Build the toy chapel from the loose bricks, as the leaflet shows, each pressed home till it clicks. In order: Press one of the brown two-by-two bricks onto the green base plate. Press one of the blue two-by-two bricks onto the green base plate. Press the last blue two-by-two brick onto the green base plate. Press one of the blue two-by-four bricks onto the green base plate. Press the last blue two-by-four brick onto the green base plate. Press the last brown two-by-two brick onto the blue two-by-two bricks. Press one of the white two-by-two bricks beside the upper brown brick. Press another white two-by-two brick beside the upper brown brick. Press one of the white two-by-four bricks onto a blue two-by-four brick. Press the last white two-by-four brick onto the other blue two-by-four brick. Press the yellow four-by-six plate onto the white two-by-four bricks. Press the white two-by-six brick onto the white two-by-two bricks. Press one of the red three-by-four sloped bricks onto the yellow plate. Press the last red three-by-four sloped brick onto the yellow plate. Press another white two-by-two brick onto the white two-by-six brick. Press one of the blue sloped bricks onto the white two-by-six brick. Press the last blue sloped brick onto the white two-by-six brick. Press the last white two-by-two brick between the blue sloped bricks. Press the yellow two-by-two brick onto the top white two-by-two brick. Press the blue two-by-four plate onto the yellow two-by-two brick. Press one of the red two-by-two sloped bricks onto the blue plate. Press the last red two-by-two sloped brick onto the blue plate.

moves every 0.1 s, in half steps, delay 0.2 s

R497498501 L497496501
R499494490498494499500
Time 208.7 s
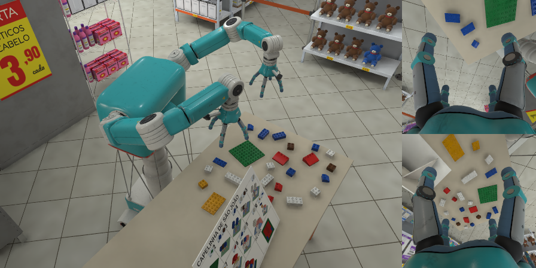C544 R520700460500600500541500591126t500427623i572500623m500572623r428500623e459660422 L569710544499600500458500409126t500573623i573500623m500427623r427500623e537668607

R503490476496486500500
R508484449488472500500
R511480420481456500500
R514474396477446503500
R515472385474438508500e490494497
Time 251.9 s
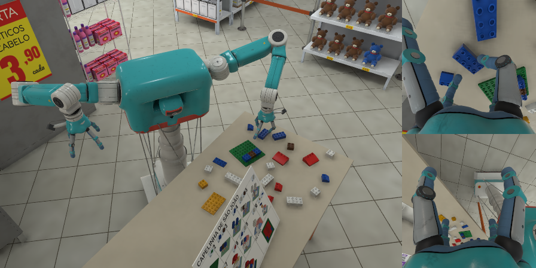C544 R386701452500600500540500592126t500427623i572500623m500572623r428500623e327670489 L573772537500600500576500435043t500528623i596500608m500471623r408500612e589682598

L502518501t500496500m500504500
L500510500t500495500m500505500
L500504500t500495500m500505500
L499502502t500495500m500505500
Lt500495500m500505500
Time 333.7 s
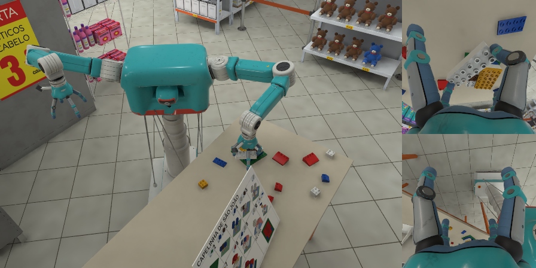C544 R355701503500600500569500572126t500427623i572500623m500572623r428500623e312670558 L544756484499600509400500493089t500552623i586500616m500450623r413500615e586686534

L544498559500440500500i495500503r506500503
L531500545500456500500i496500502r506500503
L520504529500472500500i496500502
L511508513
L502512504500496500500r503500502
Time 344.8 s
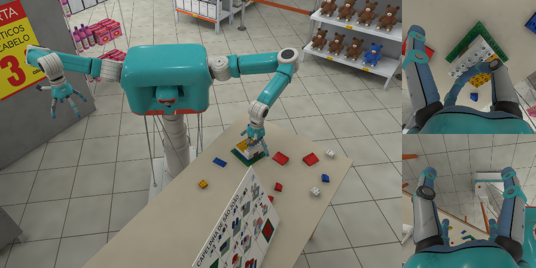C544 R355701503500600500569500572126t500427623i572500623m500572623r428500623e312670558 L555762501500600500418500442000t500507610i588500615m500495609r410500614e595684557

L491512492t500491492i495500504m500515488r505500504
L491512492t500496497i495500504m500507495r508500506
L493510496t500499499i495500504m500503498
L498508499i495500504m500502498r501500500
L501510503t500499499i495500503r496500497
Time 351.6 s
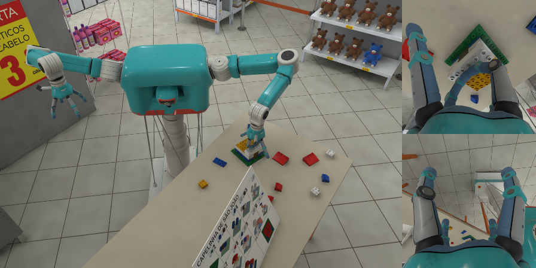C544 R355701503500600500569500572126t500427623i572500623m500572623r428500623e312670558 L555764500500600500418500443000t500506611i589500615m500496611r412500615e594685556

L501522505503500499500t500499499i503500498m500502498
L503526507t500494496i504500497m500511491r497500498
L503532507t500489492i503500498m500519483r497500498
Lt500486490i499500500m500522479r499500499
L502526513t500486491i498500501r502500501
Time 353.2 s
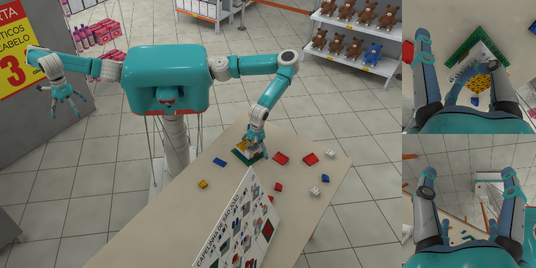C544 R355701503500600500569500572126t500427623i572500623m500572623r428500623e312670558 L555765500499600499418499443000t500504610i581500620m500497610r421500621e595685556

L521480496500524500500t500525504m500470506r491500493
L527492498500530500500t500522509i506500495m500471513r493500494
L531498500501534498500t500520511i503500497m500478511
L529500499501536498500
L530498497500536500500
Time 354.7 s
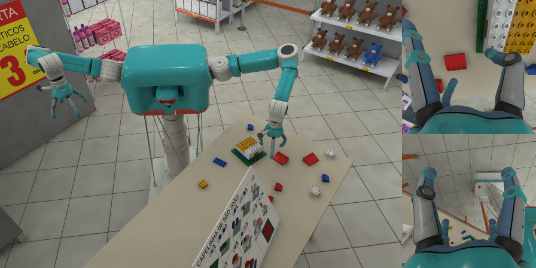C544 R355701503500600500569500572126t500427623i572500623m500572623r428500623e312670558 L575759498499600500402499522073t500544623i594500610m500457623r404500608e596683564

L529496499500536500500
L529498499500536500500
L529504499501534498500
L529522499499534497500e500502493
L527542498498532499500t500496497i502500498m500505496e499504486
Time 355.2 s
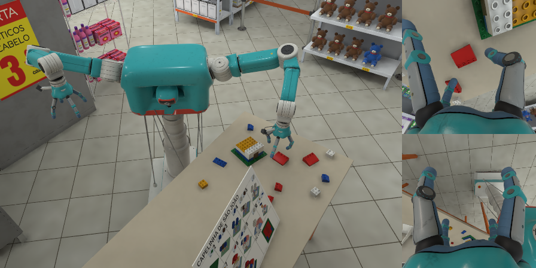C544 R355701503500600500569500572126t500427623i572500623m500572623r428500623e312670558 L583758497499600500415499553073t500544623i594500610m500457623r404500608e596683565

L520548498500524500500t500495496m500506495
L512542500500516500500t500494495m500505495
L504524500t500495495m500504495
Lt500495495m500504495
Lm500504495
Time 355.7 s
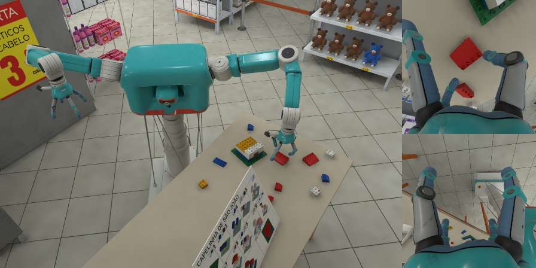C544 R355701503500600500569500572126t500427623i572500623m500572623r428500623e312669558 L589768497500600500430500572062t500539619i594500611m500463618r404500608e596685562

Lt500498497m500505496
Lt500499498m500505497
Lt500498498m500505499
Lt500497498
Lt500496498m500505500
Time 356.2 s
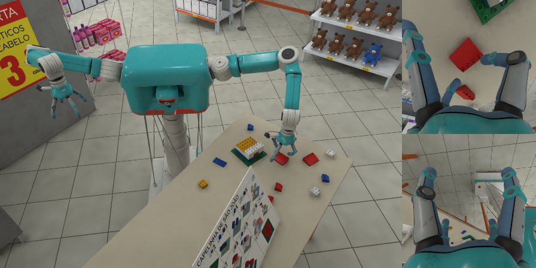C544 R355701503500600500569500572126t500427623i572500623m500572623r428500623e312669558 L589769497500600500431500572050t500533614i594500611m500470612r404500608e596685562

Lt500496499m500505500
Lm500505500
Lt500498500m500505500
Lt500498500m500505500
Lt500494500m500505500
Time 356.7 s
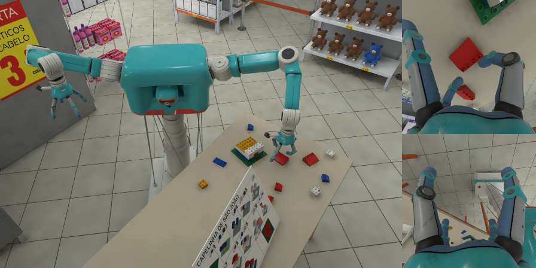C544 R355701503500600500569500572126t500427623i572500623m500572623r428500623e312669558 L589769497500600500431500572039t500528611i594500611m500476611r404500608e596685562

Lt500494500m500505500
L502498501t500501500i503500497m500493500
L503508499500502500500t500509502m500483504
L501518498501504498500t500515508m500476511
L501526498t500517511m500480511
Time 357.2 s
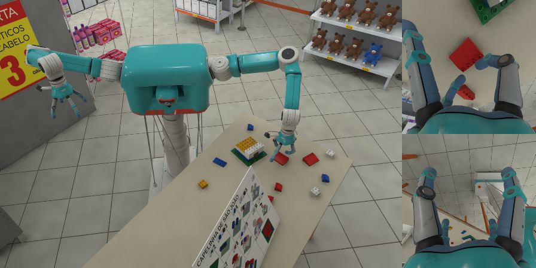C544 R355701503500600500569500572126t500427623i572500623m500572623r428500623e312669558 L589769497500600500431500572028t500523611i594500611m500481612r404500608e596685562

L500528500500502500500m500488507
L500524500
L500516500t500497499m500505495
L502508501t500498498m500505496
L501502503t500509500m500506495
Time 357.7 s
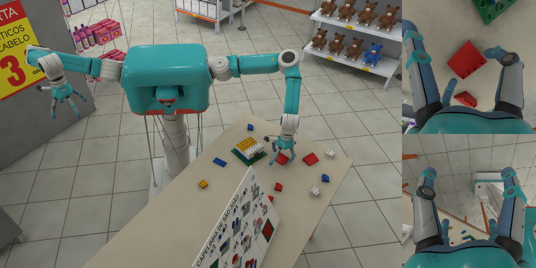C544 R355701503500600500569500572126t500427623i572500623m500572623r428500623e312669558 L589776496500600500433500574073t500543623i593500611m500456623r404500608e596687559

L499500502t500502501m500505495
L499502502t500494495m500505495
L500504500t500494498m500504495
L500504500t500494496m500504496
L500502500t500497500m500502500
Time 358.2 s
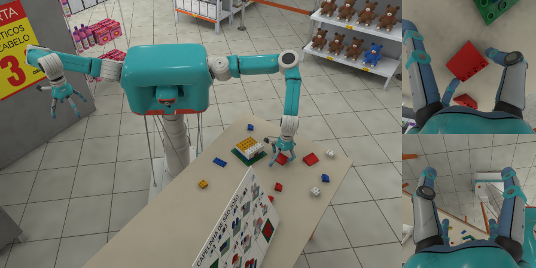C544 R355701503500600500569500572126t500427623i572500623m500572623r428500623e312669558 L589778496500600500433500574063t500542622i593500611m500466615r404500608e596688559

L499502502t500492498i501500499m500507499r501500502
L499504502t500488498i498500501m500512498r504500503
L499506502t500487497i496500503m500514496r505500504
Li495500504r505500504
L500504500i497500502r505500504
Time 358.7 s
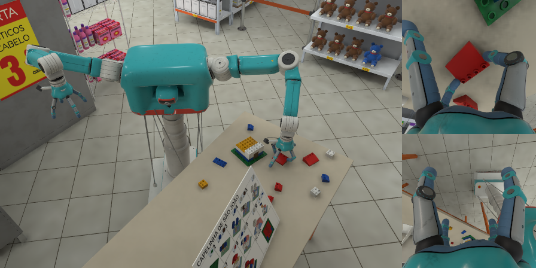C544 R355701503500600500569500572126t500427623i572500623m500572623r428500623e312669558 L589779496500600500433500574058t500538619i592500612m500467613r405500609e596688558

L499498502i498500501m500513497r505500504
L499492502r506500504
L500486500i497500502r506500504
L500480500i495500503m500514495r506500503
L499468502t500490497m500515494r506500503
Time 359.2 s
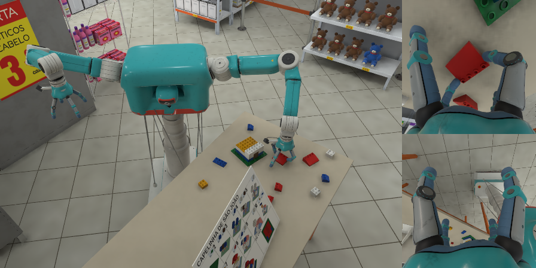C544 R355701503500600500569500572126t500427623i572500623m500572623r428500623e312669558 L589778496500600500433500574057t500537620i585500617m500467614r413500615e596688559

L498454503r506500503
L492428505
L480408506
L447416517500504500500i498500501r503500502
L415438525500508500500
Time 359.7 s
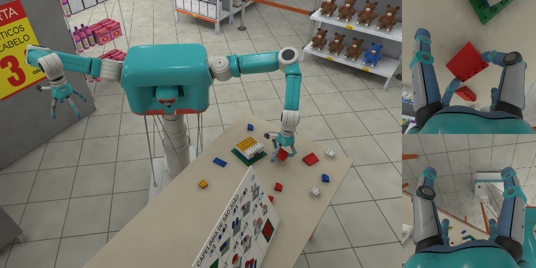C544 R355701503500600500569500572126t500427623i572500623m500572623r428500623e312669558 L588768496500600500433500574057t500537620i581500620m500466615r421500620e596685562

L389468533502510501500
L376488535502510501500
L373498536500510500500
L386500534500508500500
L416502527499506502500e492496467
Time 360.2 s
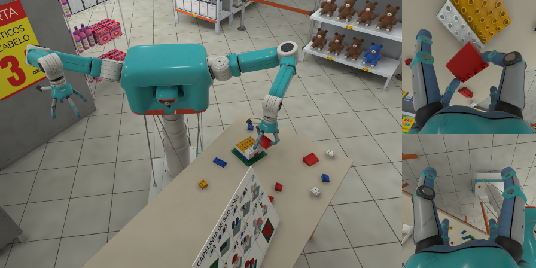C544 R355701503500600500569500572126t500427623i572500623m500572623r428500623e312669558 L565755503500600500438500578057t500537620i579500621m500466615r424500621e595681565

L446504516499504502500e492498472
L474508508
L492512505502502501500
L500506500
hold
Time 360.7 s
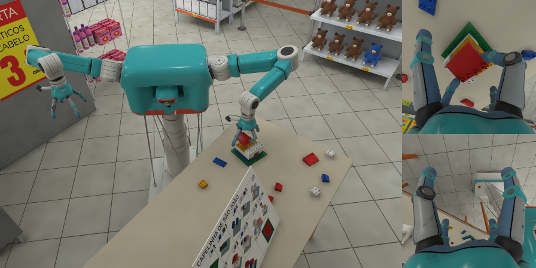C544 R355701503500600500569500572126t500427623i572500623m500572623r428500623e312670558 L545756509500600500442500581057t500537620i579500621m500466615r424500622e594682558

hold
L502498501
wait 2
L501512503495500497500
L501524503491502492500
L501524503492502493500
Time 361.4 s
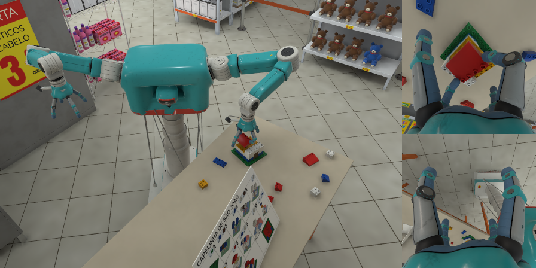C544 R355701503500600500569500572126t500427623i572500623m500572623r428500623e312670558 L545757508500600500443500582057t500537620i579500621m500466615r424500622e594682557

L500518500
L500514500
L503510499
L503506499
L502504501
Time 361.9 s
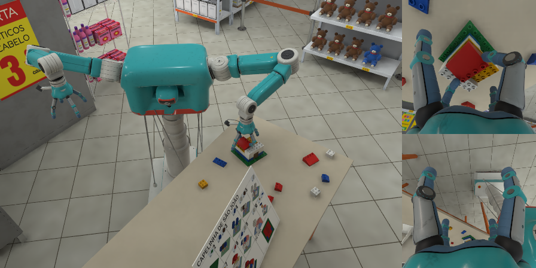C544 R355701503500600500569500572126t500427623i572500623m500572623r428500623e312670558 L545763509504600496443506582057t500537620i579500621m500466615r424500622e594684556

L500500500
L498500499
L500502500
L501504503
L501508503
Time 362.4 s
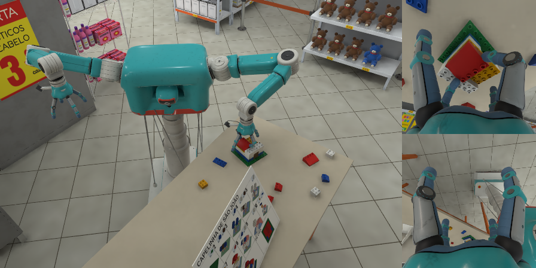C544 R355701503500600500569500572126t500427623i572500623m500572623r428500623e312670558 L546764508504600496443506582057t500537620i579500621m500467614r424500622e594685555

L501512503
L501514503
L501514503
L501514503
Li499500500m500514497r501500500
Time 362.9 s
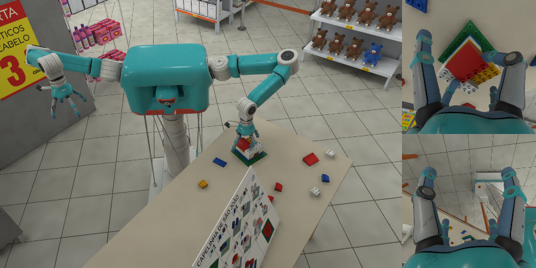C544 R354701504500600500569500572126t500427623i572500623m500572623r428500623e312669558 L546765508504600495443507582057t500537619i579500621m500466613r424500622e594685555

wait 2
L501506503t500495499m500508499
L501502503500500500500t500500501m500501500r499500500
L502498501t500502502m500499502
L502496501t500502502m500497503
L500494500t500504504m500495505
L500492500t500505504i506500497m500493507r495500497
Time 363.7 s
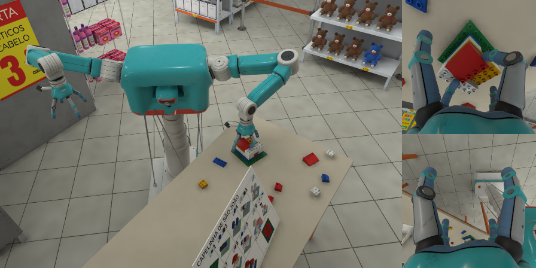C544 R355701503500600500569500572126t500427623i572500623m500572623r428500623e312670558 L546765508504600494443507582059t500538620i578500621m500466613r424500622e594685555

L500480500t500502501i510500494m500496505r488500493
L499470502t500499498i511500493
L499472502i511500492r489500493
L499482502t500507501i511500492m500505496r489500492
Lt500499500m500506495
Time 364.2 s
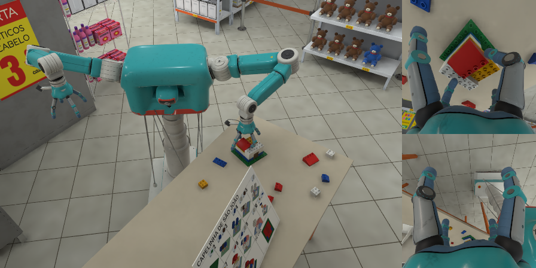C544 R355701503500600500569500572126t500427623i572500623m500572623r428500623e312670558 L546762508504600494443507582070t500542623i586500616m500459621r415500617e594684557

L498496499502500501500t500494495m500505495
Lt500495498m500505495
L498498499t500495496m500505495r499500499
L498498499502500501500t500495495m500505496
L498500499m500504498
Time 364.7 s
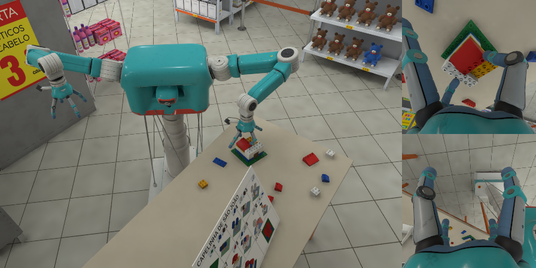C544 R355701503500600500569500572126t500427623i572500623m500572623r428500623e312670558 L546760508504600495443506582059t500539619i597500608m500466615r404500609e594683557

L498498499t500497495m500504499
L497498501502500501500t500497497m500505500
Lt500497497m500505500
L498498499t500496498m500505500
L498498499502500501500t500496499m500505500
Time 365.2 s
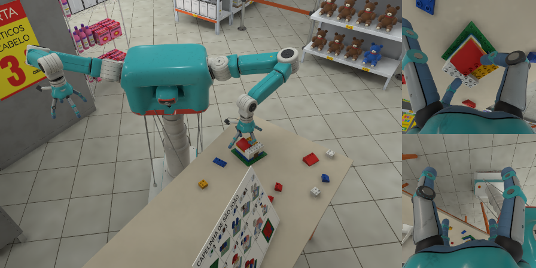C544 R355701503500600500569500572126t500427623i572500623m500572623r428500623e312670558 L545760508503600497443505582047t500533613i597500608m500472611r404500609e594683556

Lm500505500
L497502501t500497500m500505500
L497504501501500503500t500496500m500505500
L498506499t500494500m500505500
L498506499502500501500t500495500m500505500
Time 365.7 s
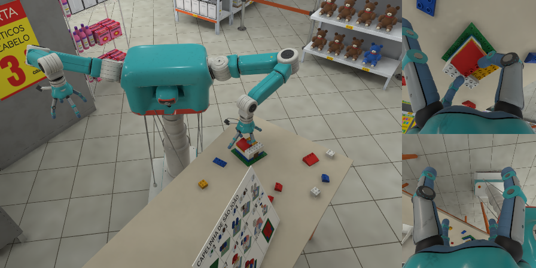C544 R355701503500600500569500572126t500427623i572500623m500572623r428500623e312670558 L544760507502600498443503582035t500528611i597500608m500479611r404500609e594684555

L498506499t500495500m500505500
L498506499t500496500m500505500
L498506499502500501500t500496500m500505500
L497506501t500495500m500506500
L497506501t500495500m500506500
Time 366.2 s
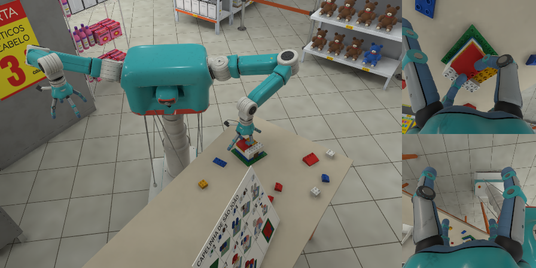C544 R355701503500600500569500572126t500427623i572500623m500572623r428500623e312670558 L544762507501600499443502582022t500521611i597500608m500486612r404500609e594685554

L499506502t500495500m500506500
L500504500502500501500t500495500m500506500
L500506500t500495499m500505499
L499510502t500495500m500503499
L501516503t500495500
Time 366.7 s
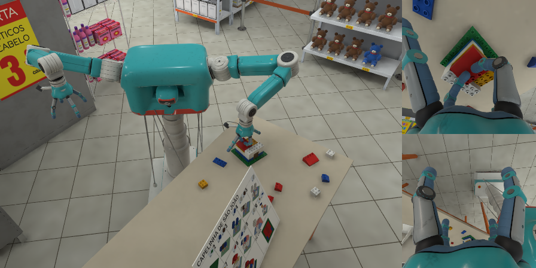C544 R355701503500600500569500572126t500427623i572500623m500572623r428500623e312670558 L544764507500600500443500582005t500513611i597500608m500494612r404500609e594686552

L501522505t500496500
L505530508t500497501
L506536506503498499500t500497502
L506538506504498500500
hold
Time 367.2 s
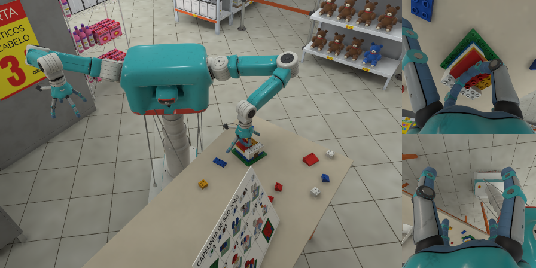C544 R354701504500600500569500572126t500427623i572500623m500572623r428500623e312669558 L543767507500600499443501582000t500506609i597500608m500497609r404500609e594687551

L509534508
hold
Lt500502502m500499501
L510532506t500500501i498500502m500503499r503500503
L509522505503500499500t500497499i495500504m500507496r505500504
L505508503500500500500i493500505m500508497r505500504
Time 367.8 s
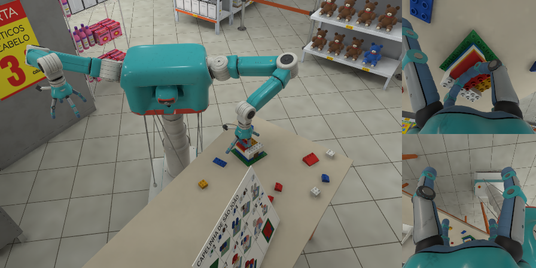C544 R354701504500600500569500572126t500427623i572500623m500572623r428500623e312670558 L542767507500600500443500582000t500505607i597500608m500495608r404500609e594687551

L501496503i494500505r505500504e499490502
L497482501i495500504r505500504
L498468499i494500504m500507496r505500504
L500458500499498502500t500503503i506500495m500496503r494500495
L512456500499492502500r493500494
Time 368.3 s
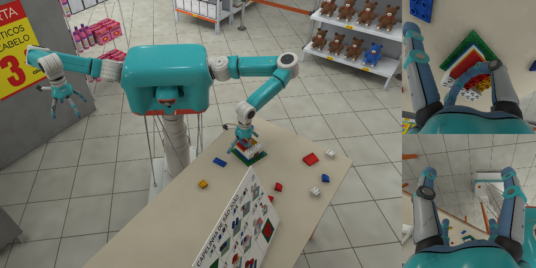C544 R355701503500600500569500572126t500427623i572500623m500572623r428500623e312670558 L542766507500600500443500582000t500505608i590500614m500496608r410500614e593686550

L520464498500490500500i509500493r494500495
Lr496500496
hold
hold
L509486501500496500500
